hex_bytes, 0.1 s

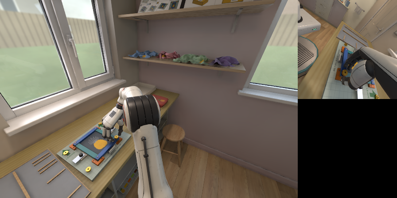R -220 587 544, -1 100 1, -68 0 -73, 36, tips 21 38 177, 33 95 178, 9 95 178, -14 57 94, -31 55 85. Base. Camera 1452, 0 49 87, 100 0 0

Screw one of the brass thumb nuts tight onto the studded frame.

800800800800800800BB8800800800800800800800800800800800800800800800800800800
